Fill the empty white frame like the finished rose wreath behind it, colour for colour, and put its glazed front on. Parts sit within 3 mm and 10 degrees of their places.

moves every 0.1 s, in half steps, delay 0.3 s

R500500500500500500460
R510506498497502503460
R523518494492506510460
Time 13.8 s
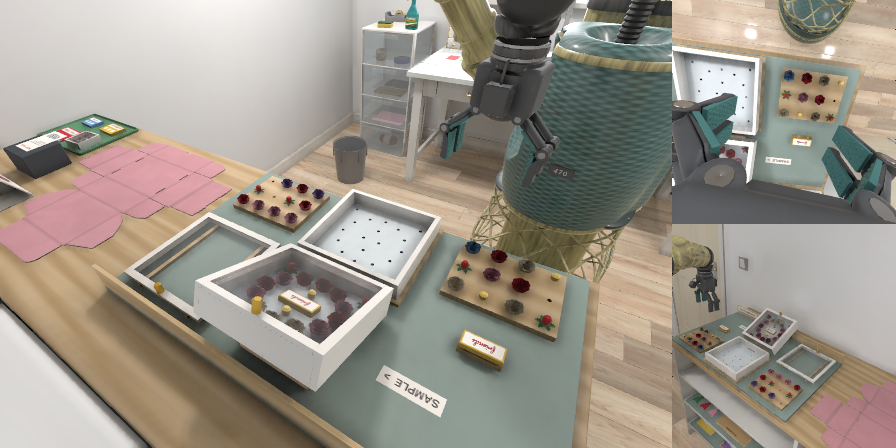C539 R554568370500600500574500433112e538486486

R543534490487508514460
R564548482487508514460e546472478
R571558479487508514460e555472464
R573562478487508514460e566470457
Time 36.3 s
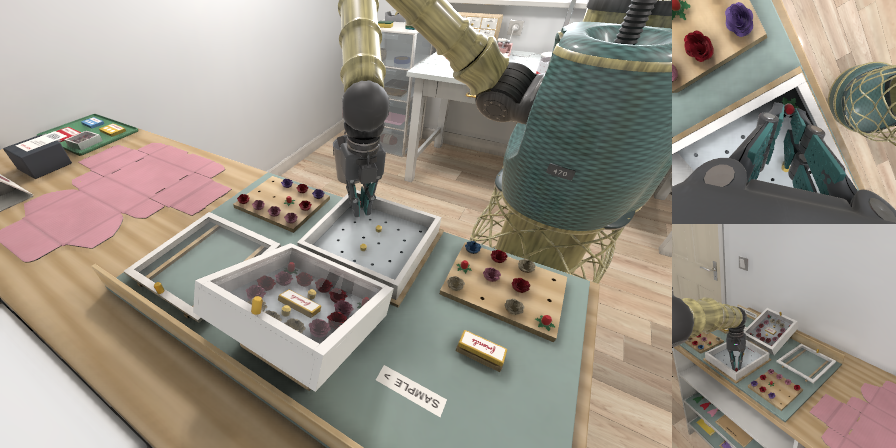C539 R508616411498600509598500521013e516506514

hold
hold
R502498500500500500503
hold
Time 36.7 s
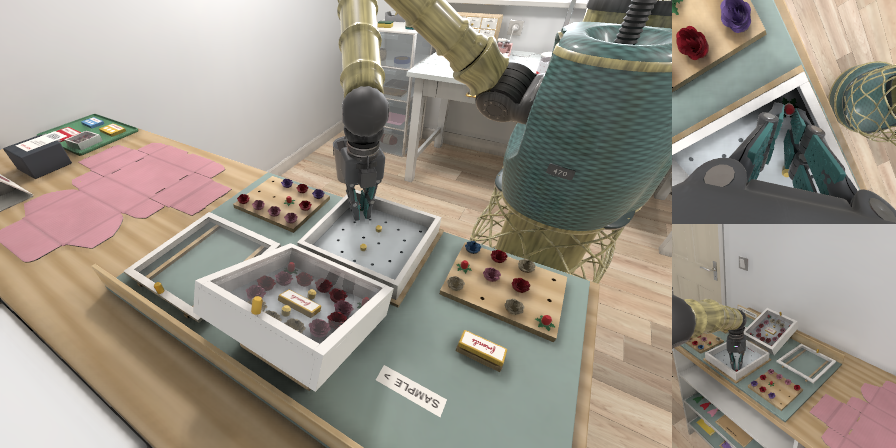C539 R508618411498600509598500521013e515507513

R500496500
R500480500
R496460501e506494517
R478442510e505496530
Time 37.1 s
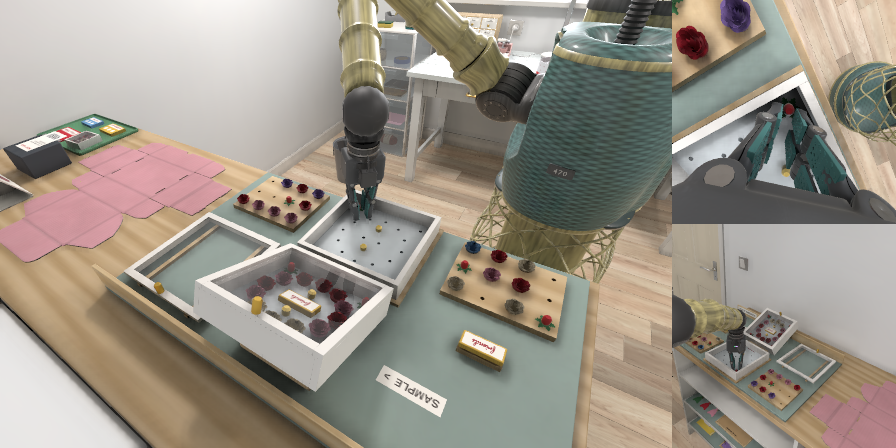C539 R508618411498600509598500521016e516507513

R456436521e504502542
R433452531496498499500
R418476536491496498500
R411492540489496497500e480544562
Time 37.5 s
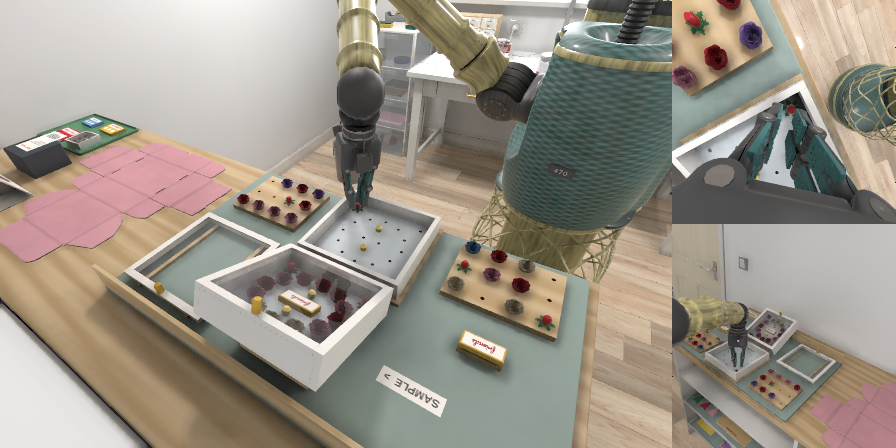C539 R504608413498600509598500521016e517506517

R409502541489496497500e478552561
R411508540491496498500e478552555
R413510540491496498500e481550548
R420520536489496498500e482550544
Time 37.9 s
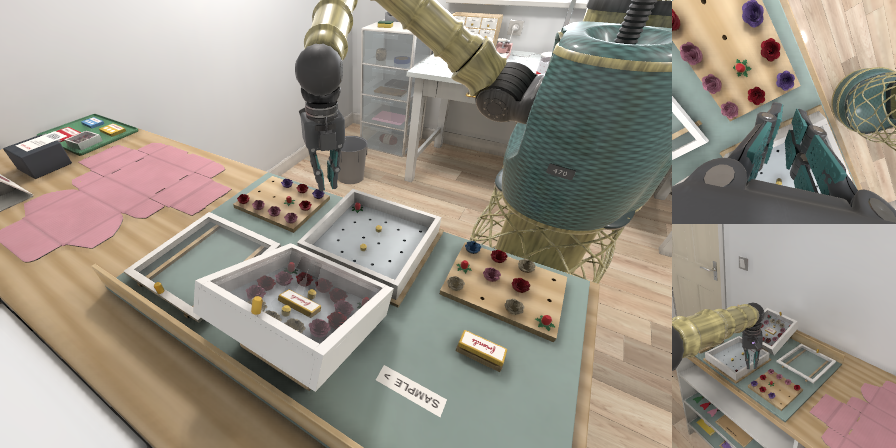C539 R486604421500600502597499524016e514512531

R433530531489496498500e484548535
R459532518e488534519
R481528507e491518506
R496514501e496504501
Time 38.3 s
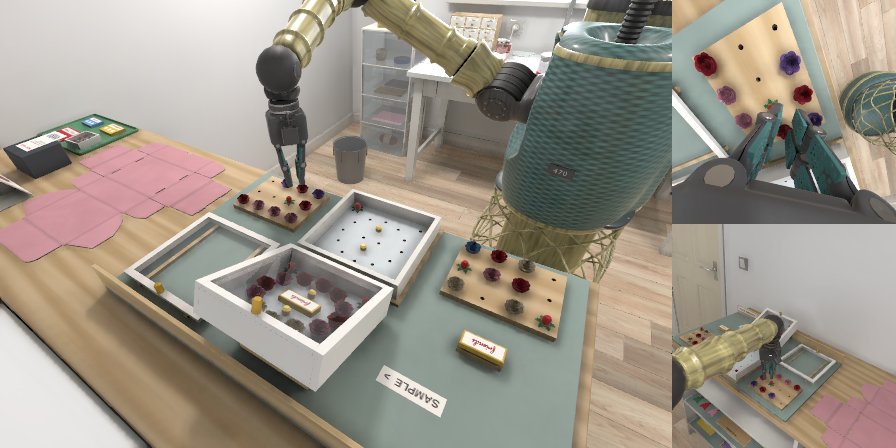C539 R468607430503600494596499527016e510524542

Re500498500
hold
R501500498
hold
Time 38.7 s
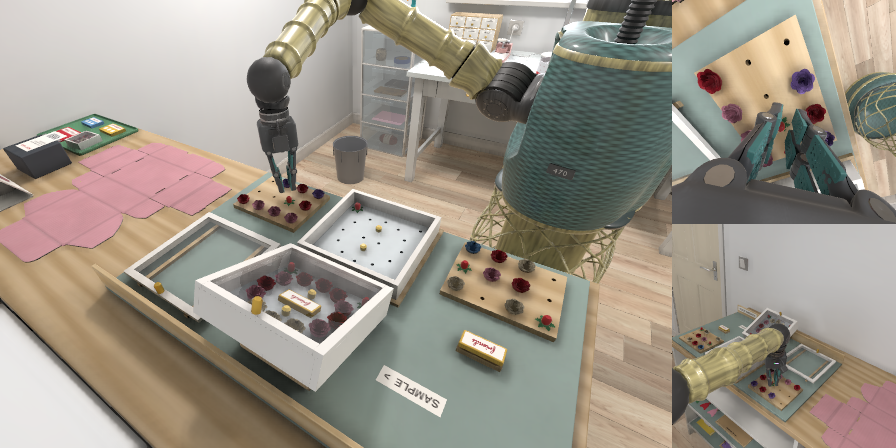C539 R464612432503600493596499528016e508529544

hold
hold
R502516500
R502534500
R502534500
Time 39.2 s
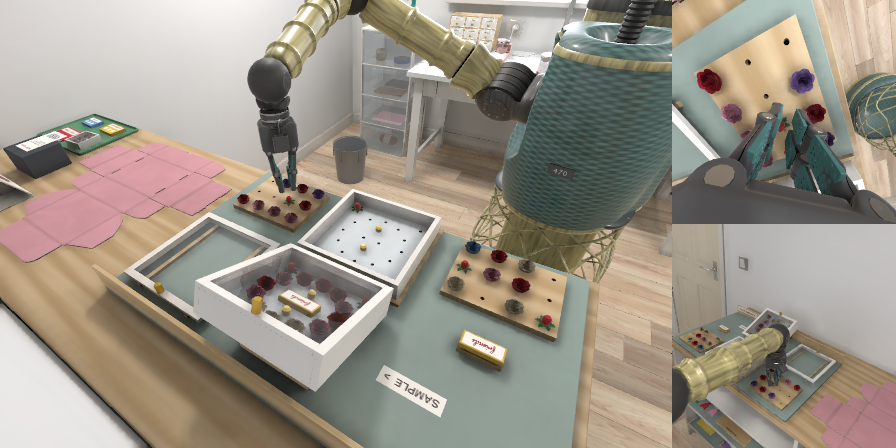C539 R464612432503600493596499528016e508529544

R502520500
R502508500
hold
hold
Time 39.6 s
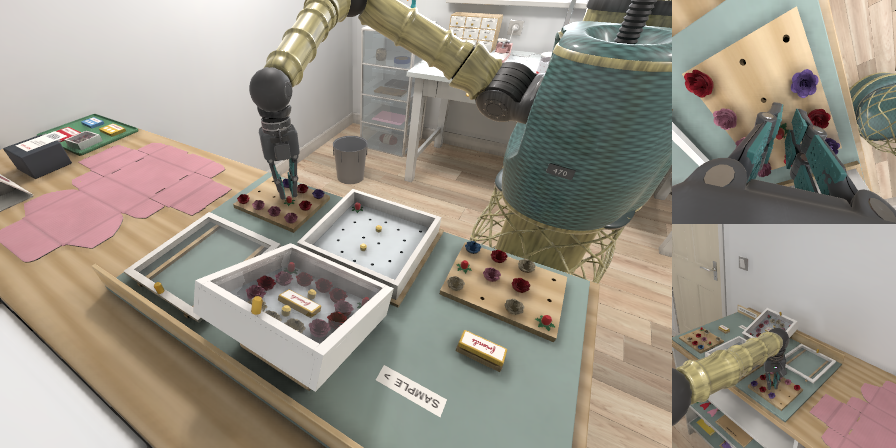C539 R464618431503600493596499528016e507530543

R500500500498500500496
hold
R502496500
R501478498
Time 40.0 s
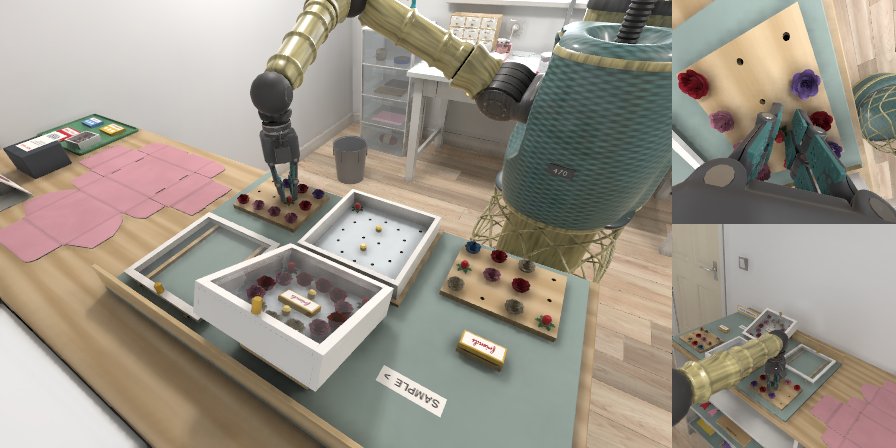C539 R464619431503600493596499528016e507530543

R507456494
R523440476e511474487
R539434456e511464470
R553448438502502500500e509458454
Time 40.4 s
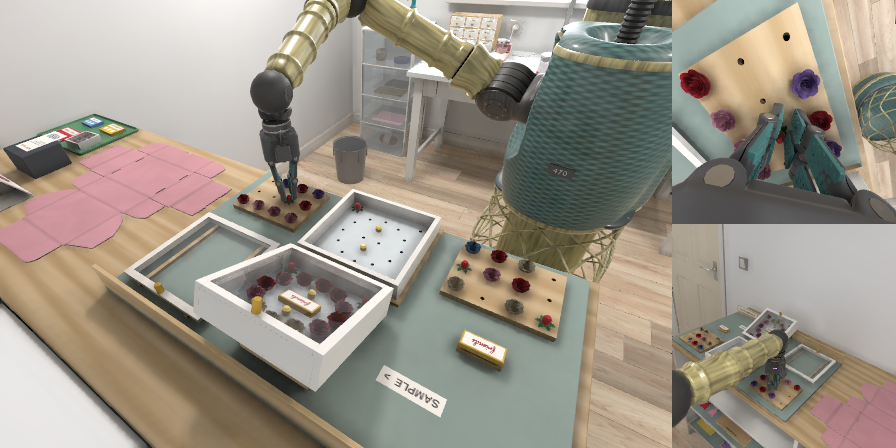C539 R464617431503600492596500528013e507530544

R561470428e509458442
R564488423500502500500e507462436
R565496422500504500500e507466435
R568500424e506468433
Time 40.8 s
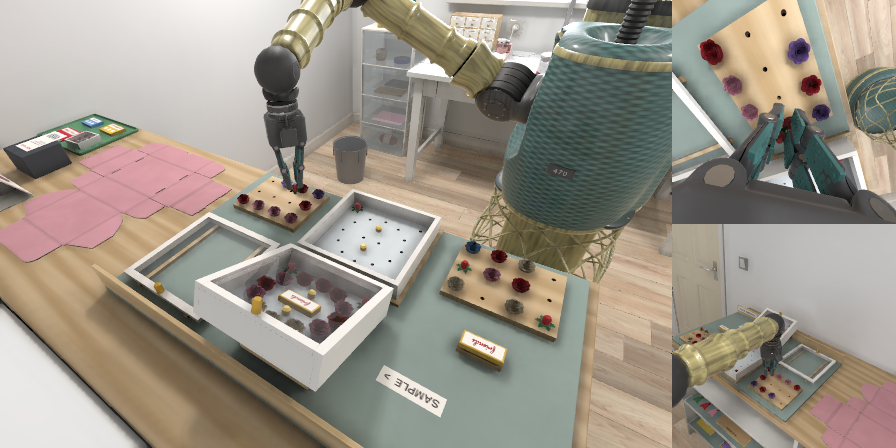C539 R471605423503600492596499527012e509522538

R567502422e508472430
R565504422498502500500e509474428
R566506424e511476427
R566504424498502499500e513478425
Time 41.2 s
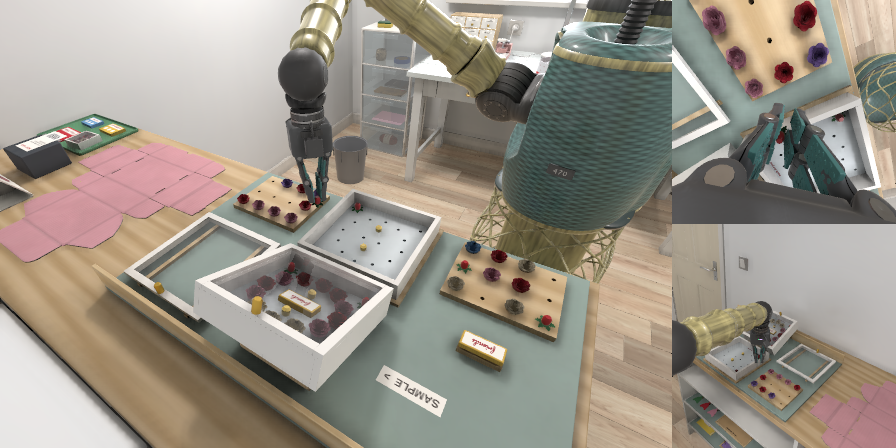C539 R485603406502600493597500525012e511514523

R565506422500504498500e514480422
R565508422e516482420
R564512425498502500500e518486422
R559524430498502500500e515494426
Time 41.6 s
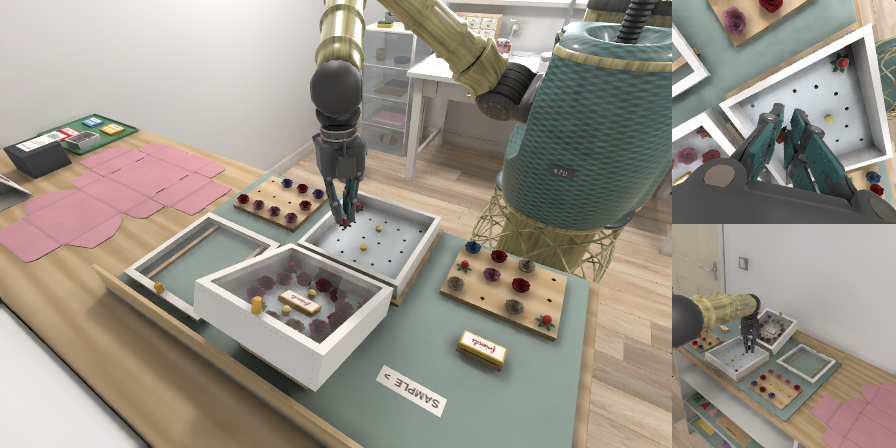C539 R499604389502600493597500524012e514508506

R550536443
R530538462
R512532483
R503518497
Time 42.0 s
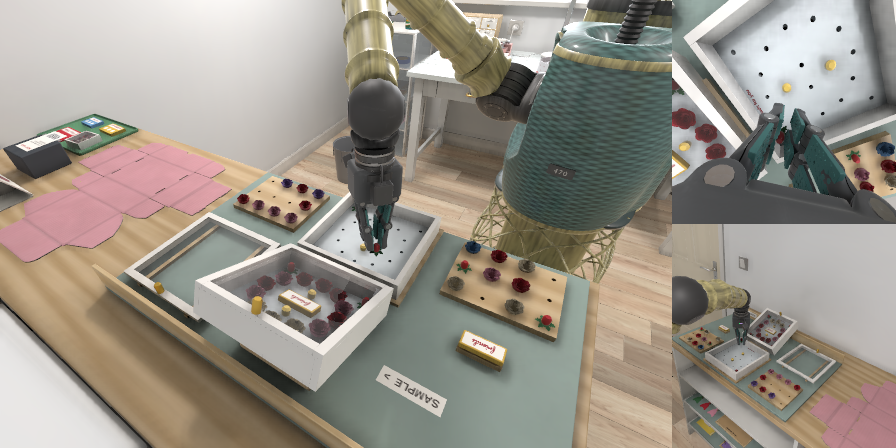C539 R513608372502600493598500521012e517505488

hold
hold
hold
hold
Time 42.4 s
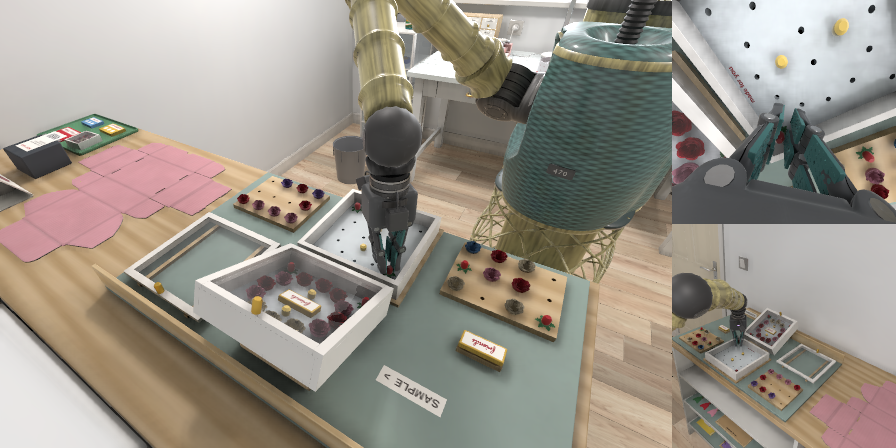C539 R517615367502600493598500521012e518506480

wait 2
R500502500
R500506500
R500510500
R502510500
R502512500
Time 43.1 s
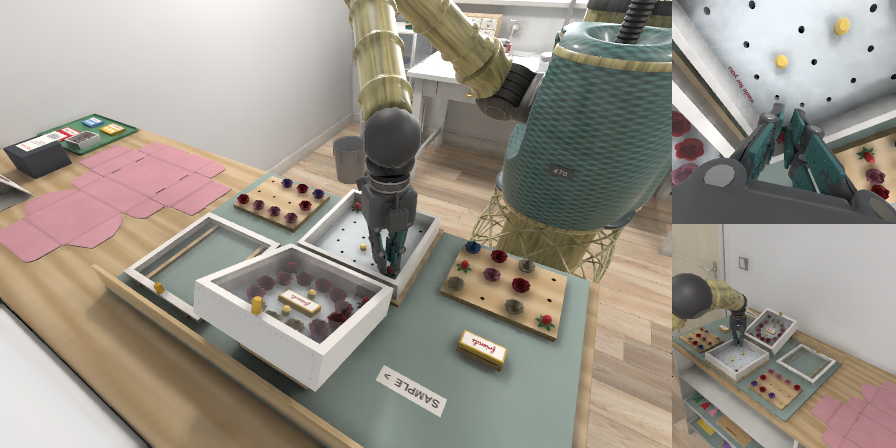C539 R517615367502600492598500521012e518506481

R500512500
R500508500
hold
hold
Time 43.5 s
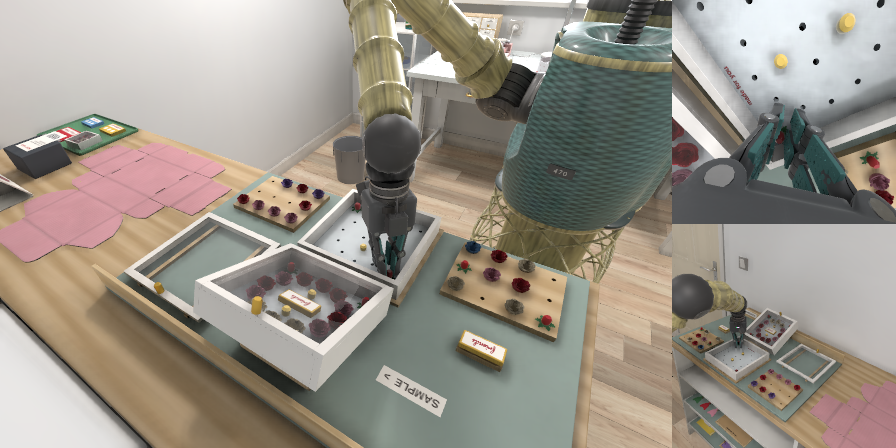C539 R517618367502600492598500521012e518507480

R502498500500502500504
hold
R500500500
hold
R500496500
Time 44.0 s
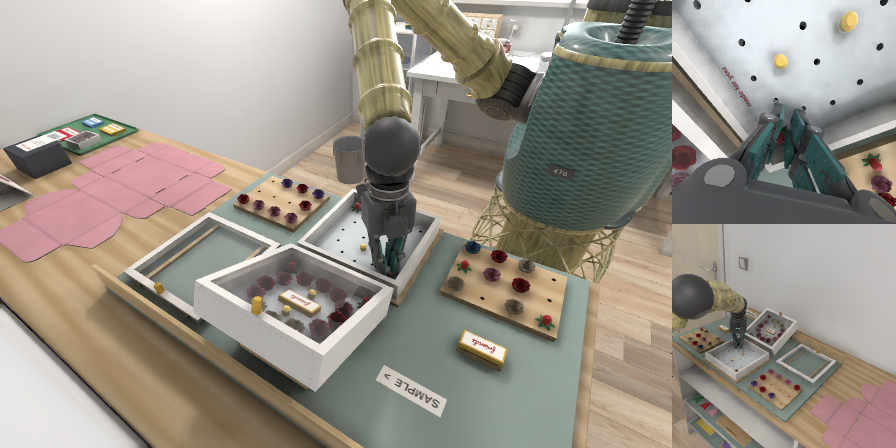C539 R517618367502600492598500521012e517507479

R501476498
R506454492500502500500e506490509
R522442474502514500500
R540446451504526499500
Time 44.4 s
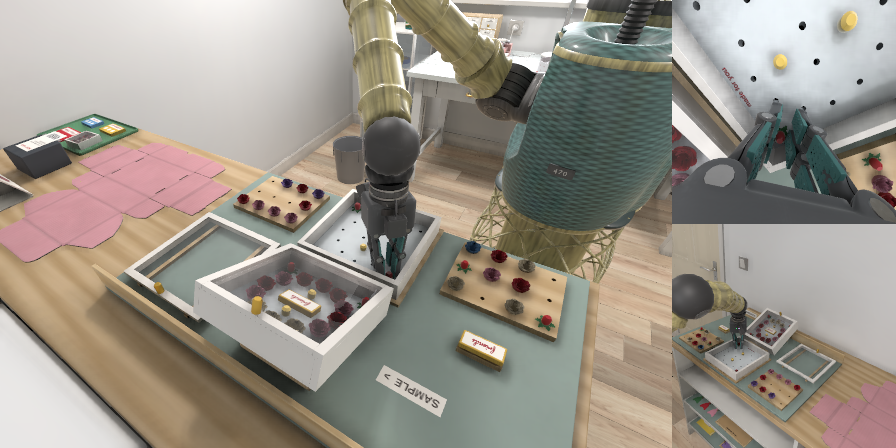C539 R517618367502600492598500521016e518507479

R556464433504532499500
R564484423504534499540e554476417
R563498421504536499540e554486409
R563506421504534499540e556492410
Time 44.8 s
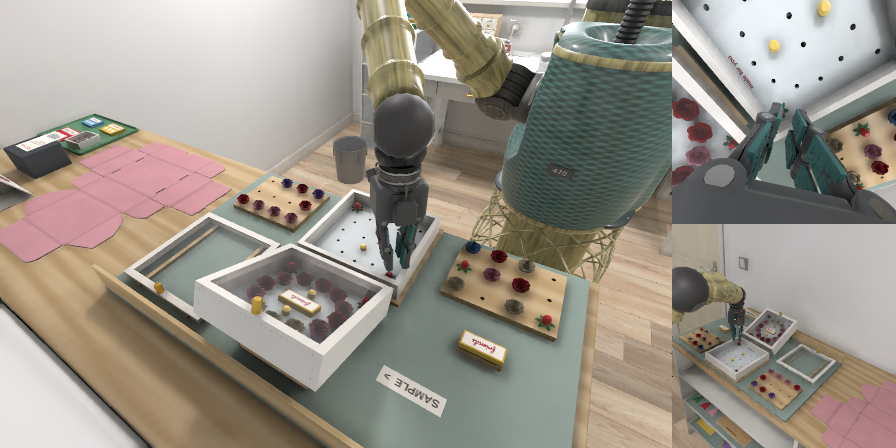C539 R521607362502600494599499510016e523502476

R567508422502534500540e559496412
R565512422502534500500e557502412
R558520426502534500500e555508414
R550528436504534499500e551514424
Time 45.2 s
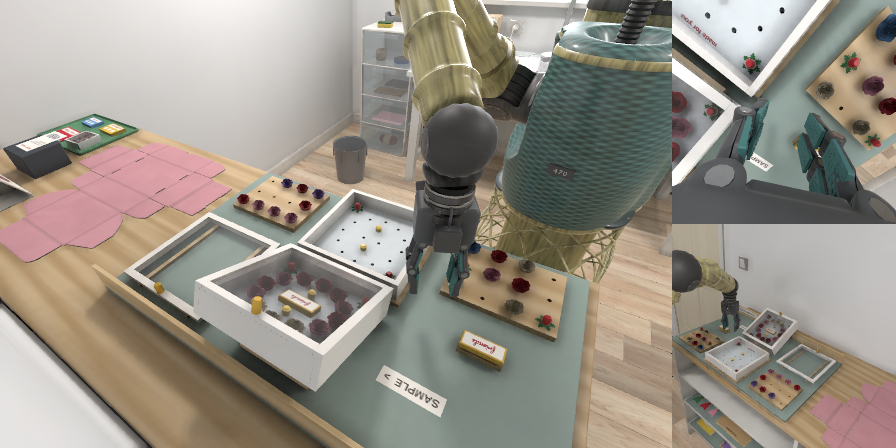C539 R535606344501600497599499484057e535498456

R535530458504534499500e540512443
R518526479502532500500e526508465
R503514495500518500500
R500506500
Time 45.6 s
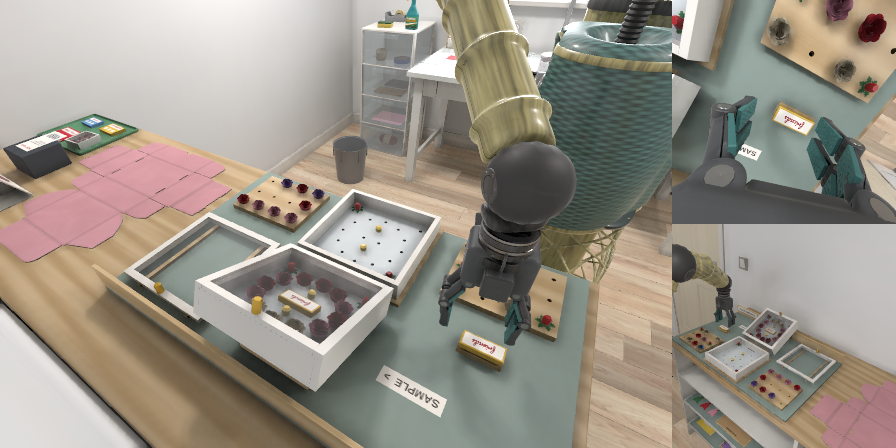C539 R548610328501600500591499459077e547500437

hold
R500498500500500500500
hold
hold
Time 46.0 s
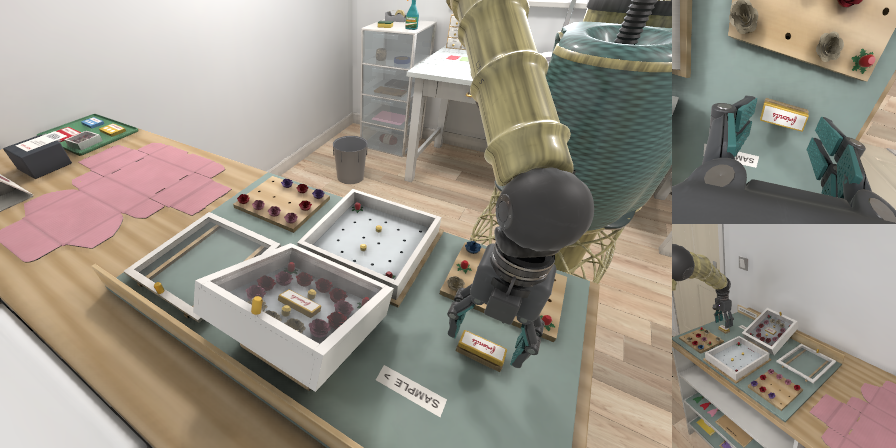C539 R550614326501600501584500446077e551501432

hold
hold
R502518501
R502536501
R502534500
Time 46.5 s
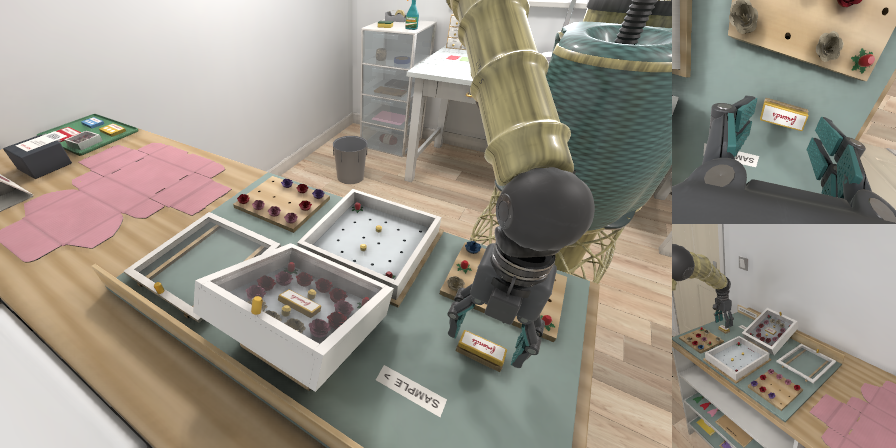C539 R550614326501600501584500446077e551501432

R500520500
R500508502
R500504502
hold
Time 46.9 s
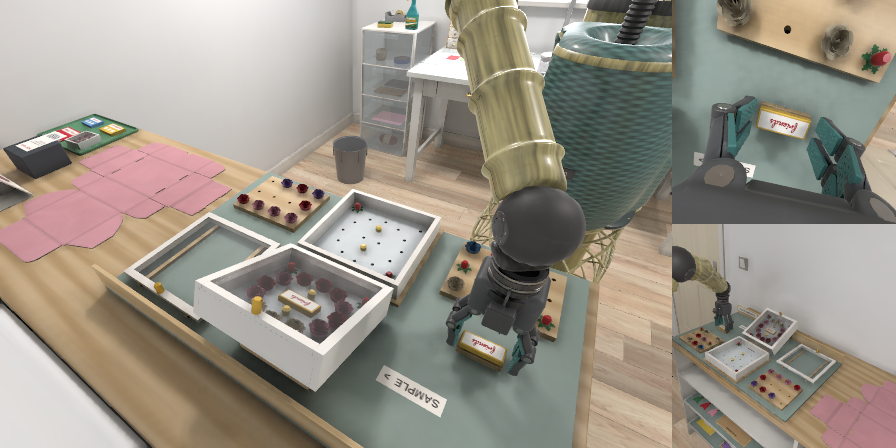C539 R550620325501600501584500446077e551503430

hold
R500498500500500500486
hold
hold
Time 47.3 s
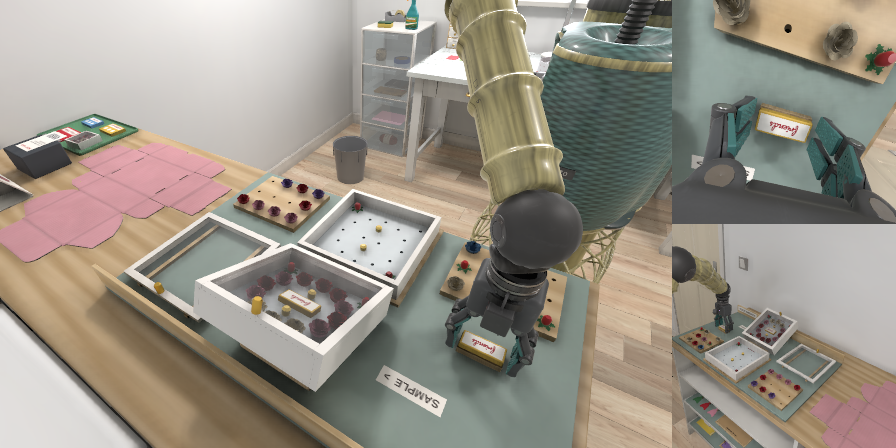C539 R550621326501600501584500446077e550503430

hold
R500488500
R500468500
R493450514
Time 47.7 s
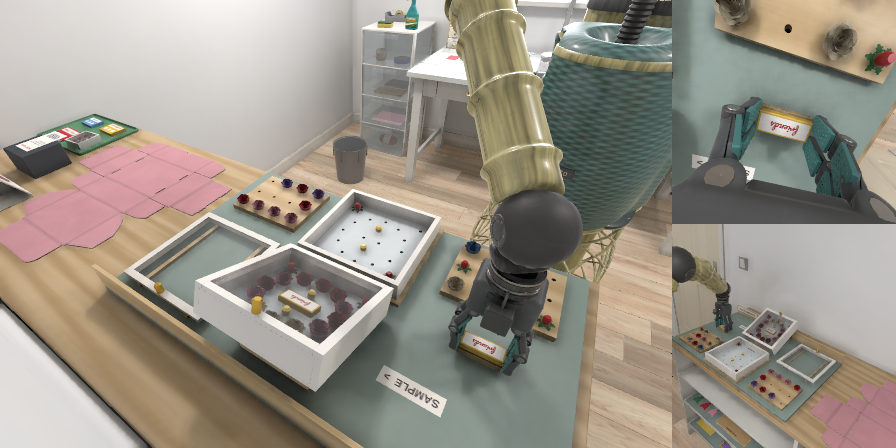C539 R550620326501600501584500446066e550503430

R478442538e486470553
R464450562e474468570
R453472577e469472575
R449492585e469476575
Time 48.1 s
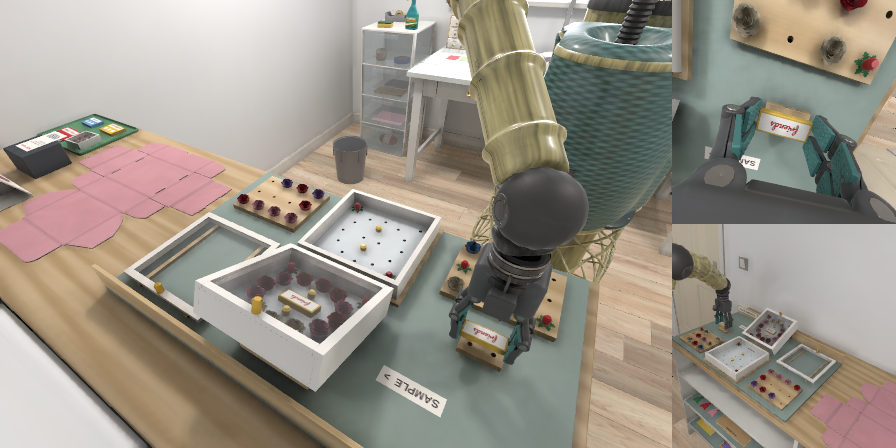C539 R549613328500600501584500446066e551500433

R447500587e469480575
R447500587e469484575
R445498587e469488575
R447500587e471490577
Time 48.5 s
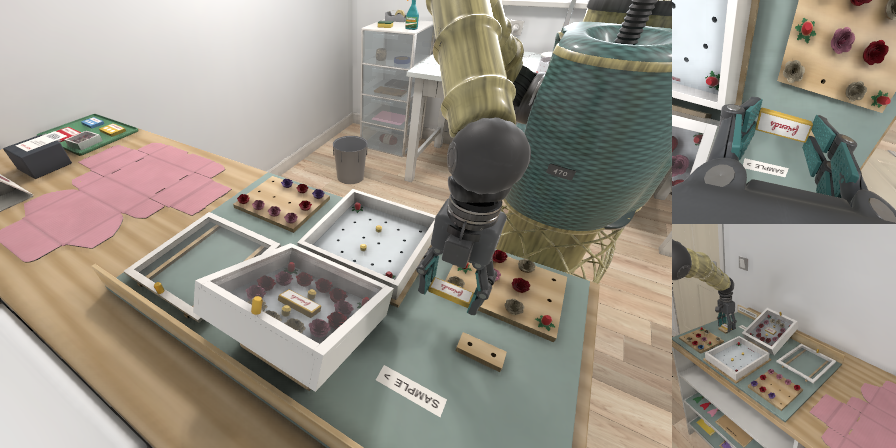C539 R539608345501600500584500446066e545494449

R447500587e473492576
R447500587e475494576
R447502585e477498576
R450512582e478502569
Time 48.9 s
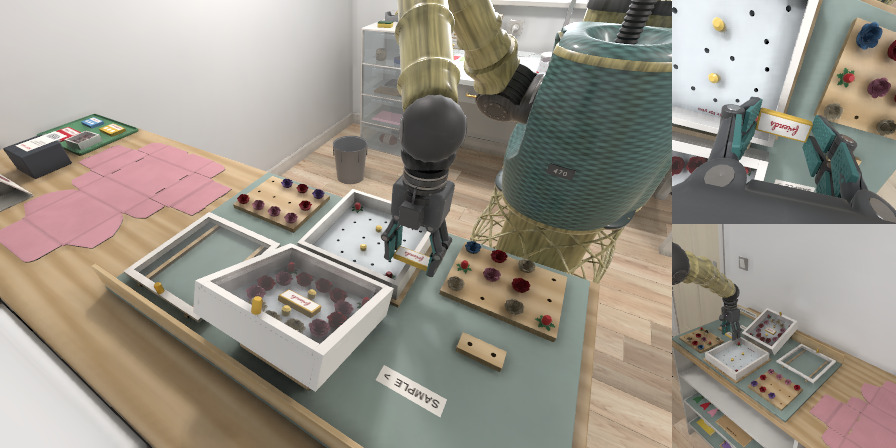C539 R527608365501600500584499446066e538491467

R454526575e477508557
R466534556e482510535
R482536529e488510511
R494526510e493506496
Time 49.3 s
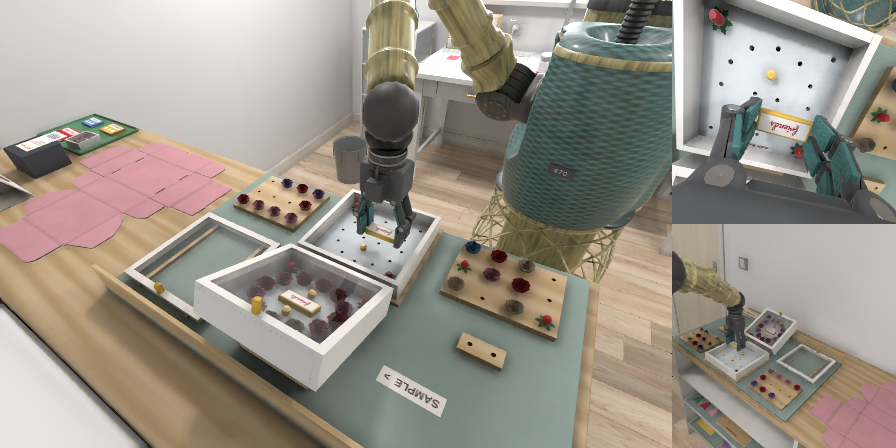C539 R516610383501600500584499446066e533491484

Re499502494
R500500500500500502500
hold
hold
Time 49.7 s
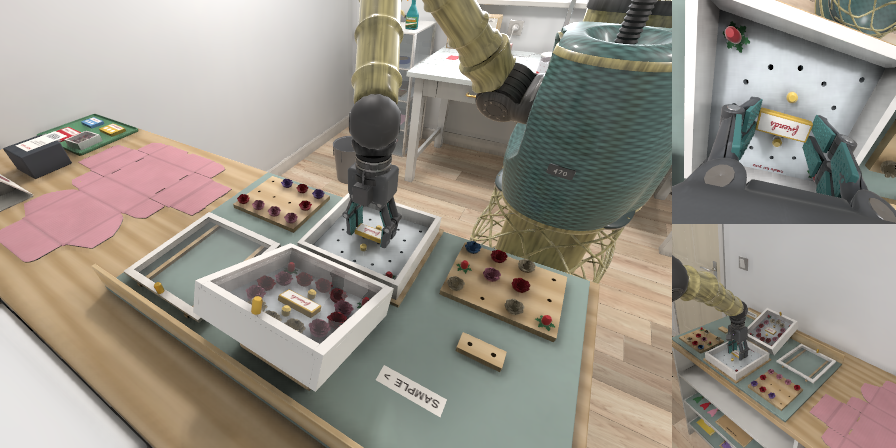C539 R512616389501600501584500446066e529493488

hold
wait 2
R502502500
R502506500
R502508500
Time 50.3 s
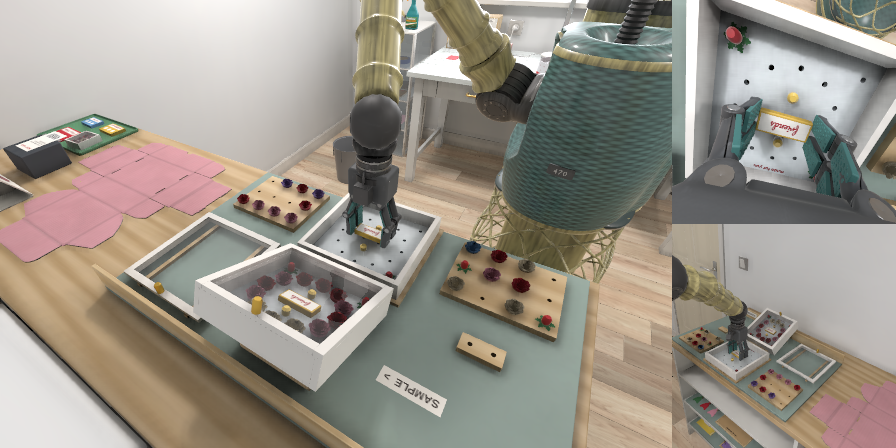C539 R512616389500600501584500446066e530493488

R502510500
R500512500
R500512500
R500508500
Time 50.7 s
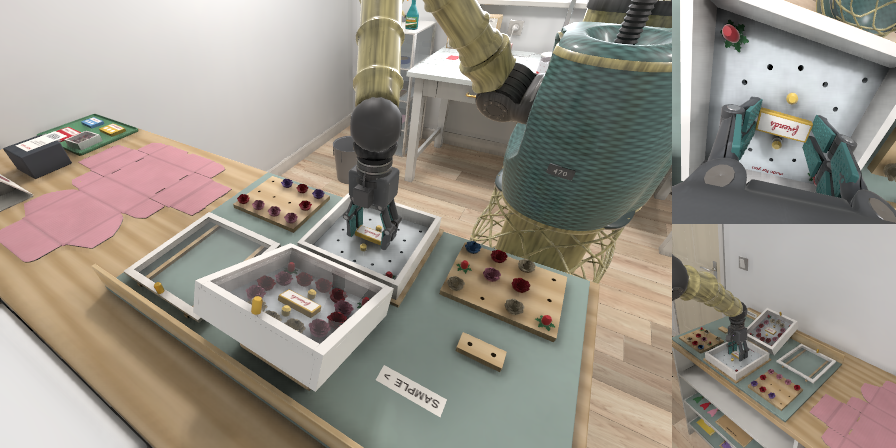C539 R512618389500600501584500446066e530493487

hold
hold
R502500500500500500506
hold
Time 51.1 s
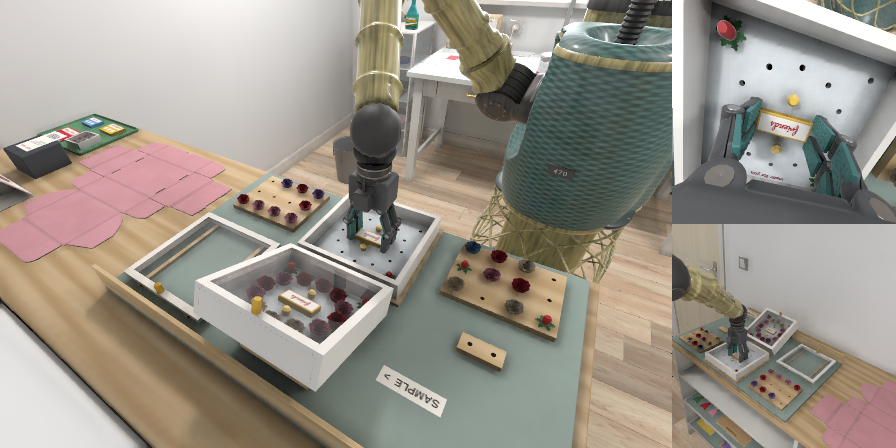C539 R512620389500600501584500446066e529493486

hold
hold
R500496500
R502480500
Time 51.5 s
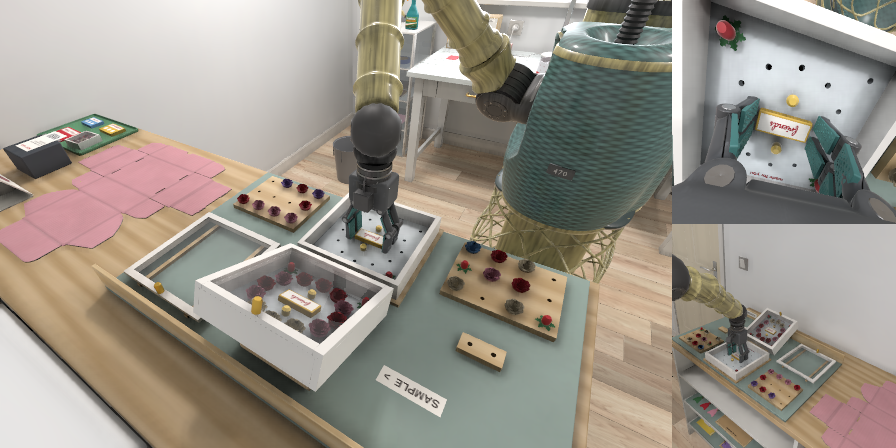C539 R512620389500600501584500446072e529493486

R508462498e506492517
R535454491
R566458482
R587474477
R593488475500500500462e537476473
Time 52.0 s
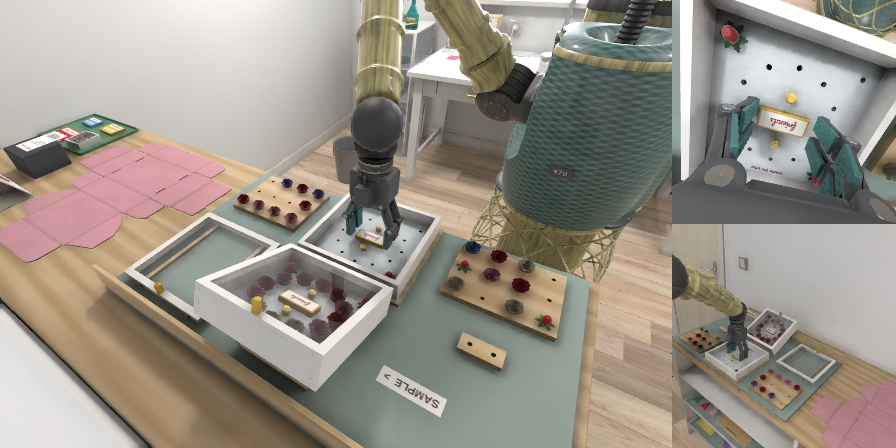C539 R513616389500600501584500446072e530492488

R593498477e534480469
R593502477e535480467
R595500477e539482464
R595498475
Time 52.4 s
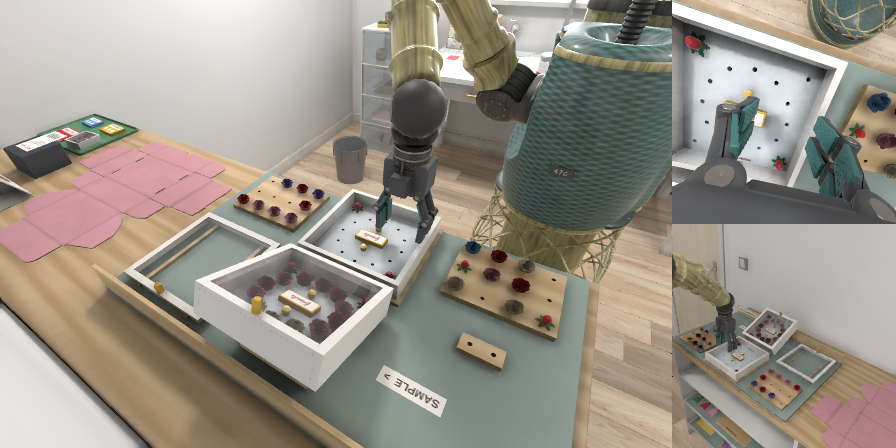C539 R530609384500600501584501446069e539486485

R593498477
R593500477
R589502476e537490464
R580506481
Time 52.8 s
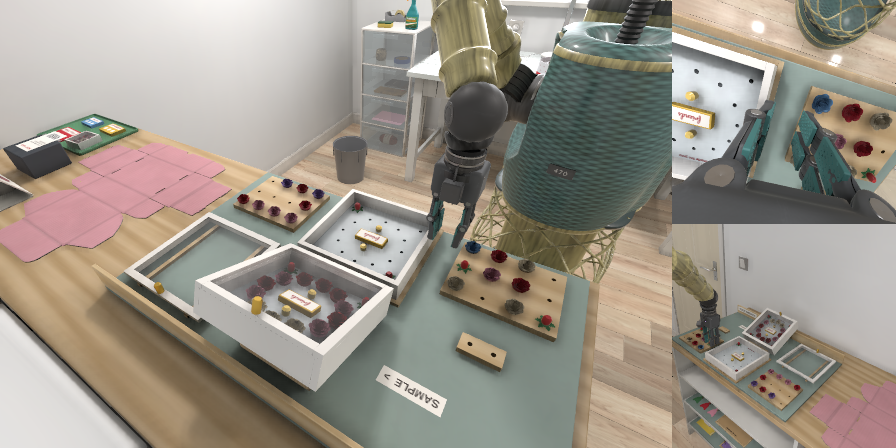C539 R550609379500600501584501446034e548481476

R552512487
R529516491
R512512497
R502504500
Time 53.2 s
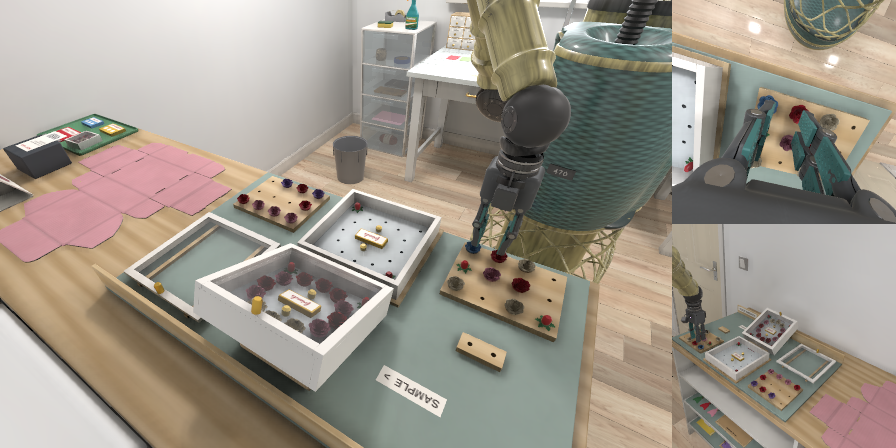C539 R569610374500600501584501446034e558478468

hold
hold
hold
hold
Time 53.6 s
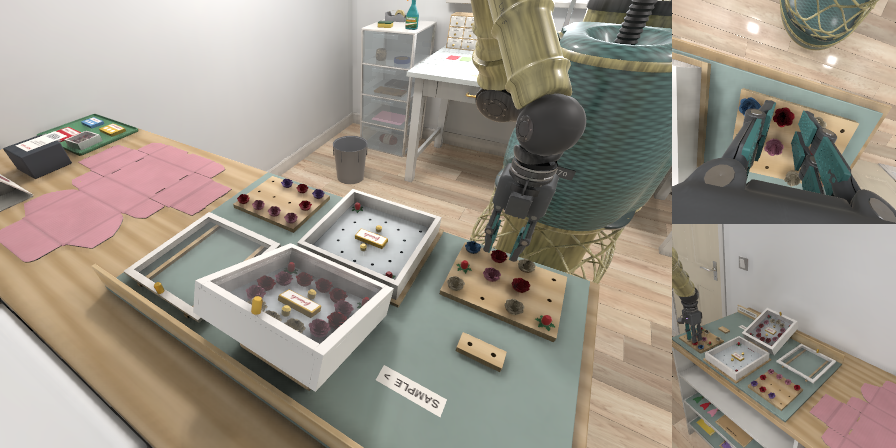C539 R573612373500600501584500446034e559478465

hold
R500518500
R500536500
R500534500
R500520500
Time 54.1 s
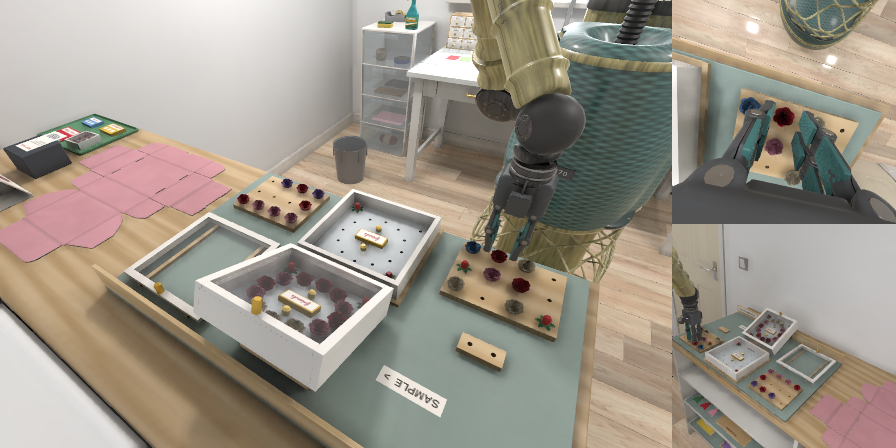C539 R573612373500600501584500446034e559478465

R500508502
R500504500
hold
R502500500500500500485
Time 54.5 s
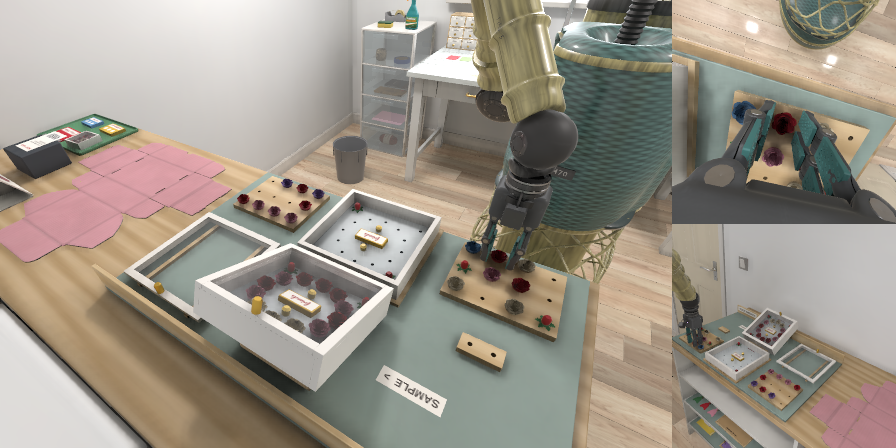C539 R573618373500600501584500446034e559480461

hold
hold
R500500500
R500490500
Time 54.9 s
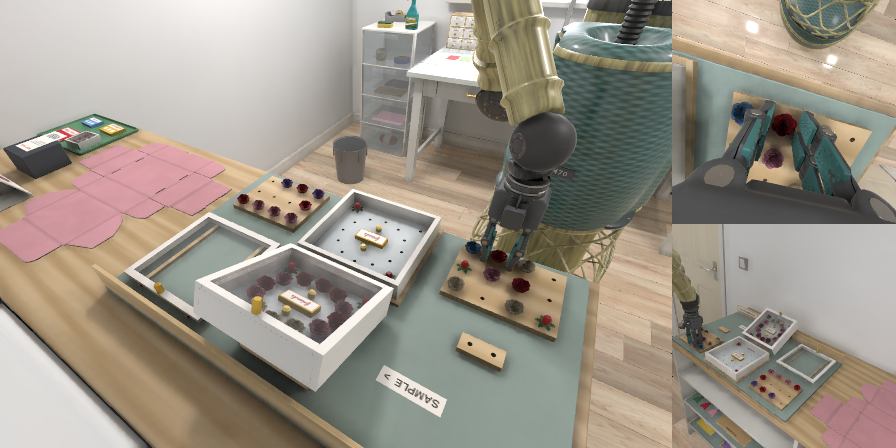C539 R573619373500600501584500446031e559480460

R498470500e493494522
R484452510
R459444524
R437450538
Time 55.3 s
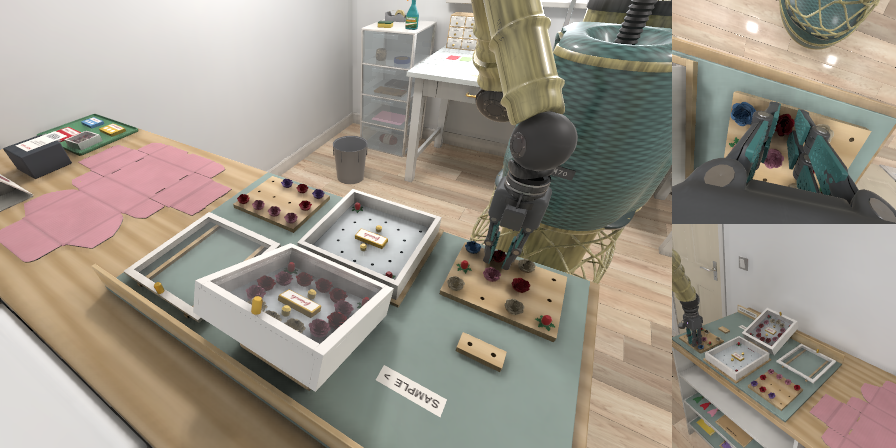C539 R573618373500600501584500446021e559480461

R425468545e458504574
R417484547
R415492548
R415496549
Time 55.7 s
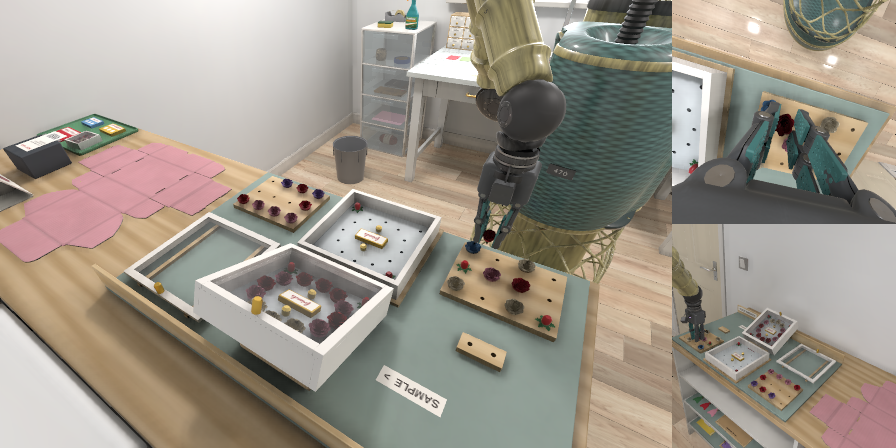C539 R565607378500600500584500446021e555478474

R416498551e461516561
R415500549e461520559
R415506549e466520554
R423518546e469520541
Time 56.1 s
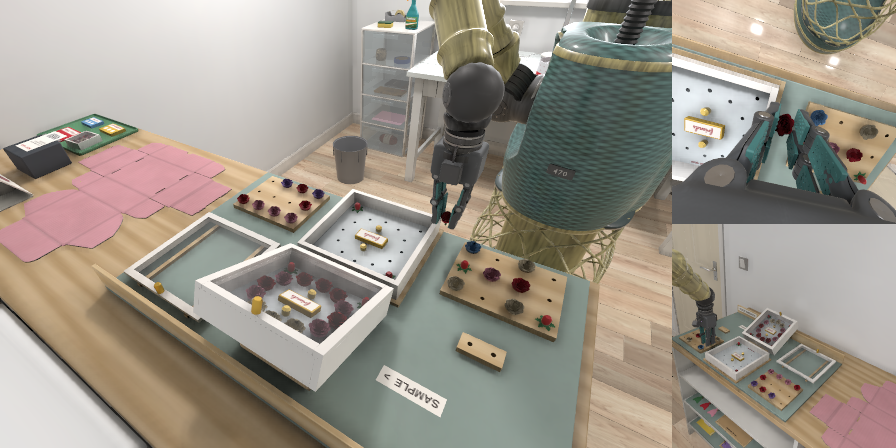C539 R547605389501600500584499446020e546480488

R433534539e469522526
R451542526
R474538512
R493524504
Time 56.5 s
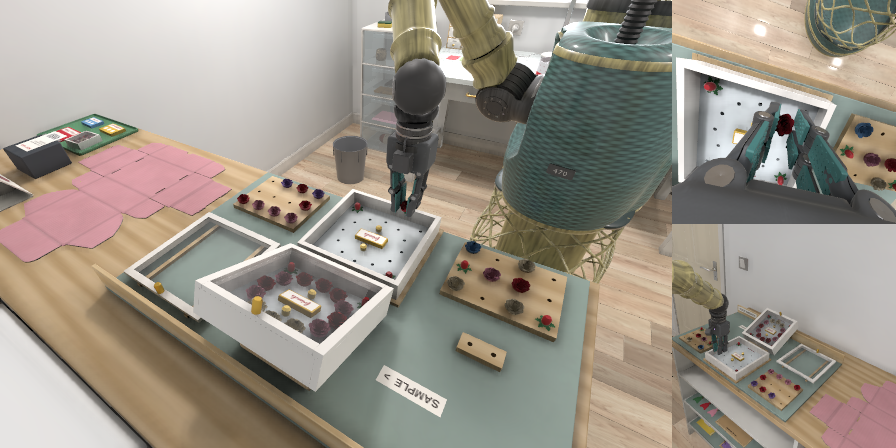C539 R529607400501600500584499446020e538485501

hold
R500502500
hold
hold
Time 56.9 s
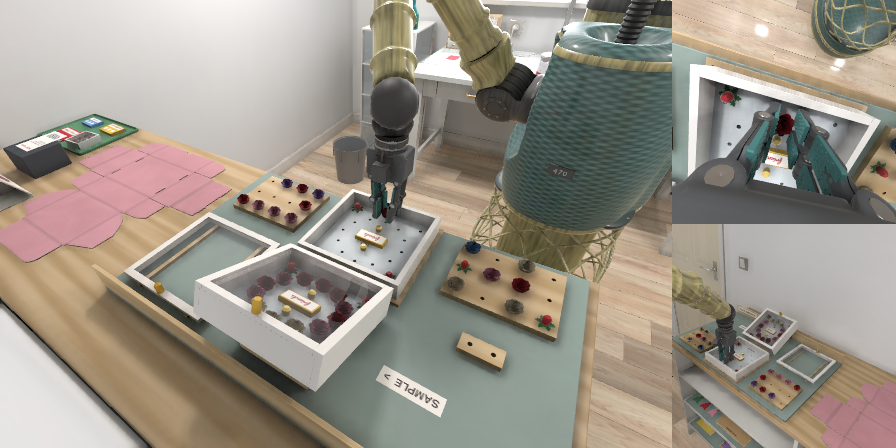C539 R522615404501600501584500446020e534488502

hold
hold
hold
R502502500
R502504500
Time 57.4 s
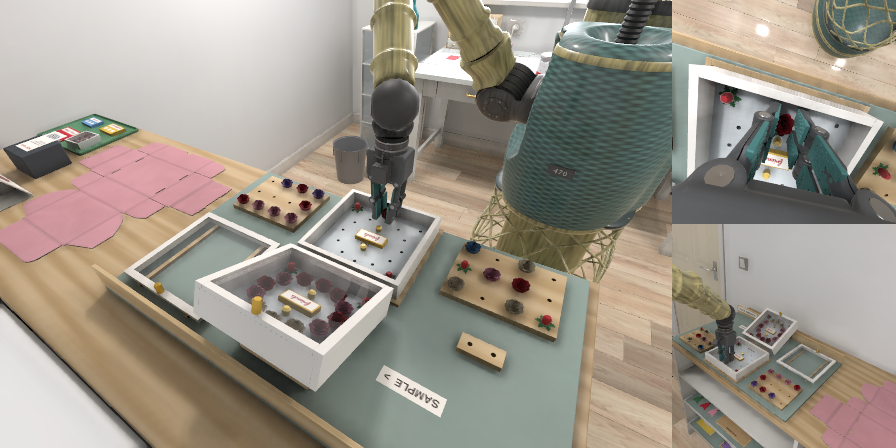C539 R522615404500600501584500446020e534488501

R502508500
R500510500
R500512500
R502512500
R502508500
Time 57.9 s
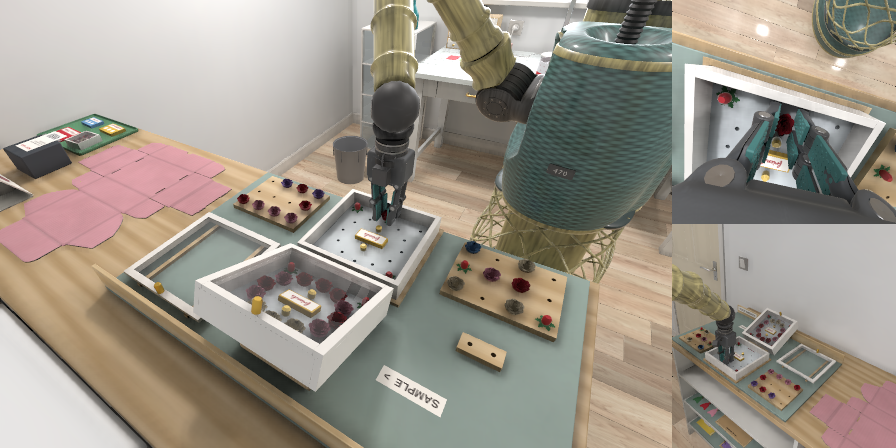C539 R522616404500600501584500446020e534488501

hold
hold
R500500500500500500510
hold
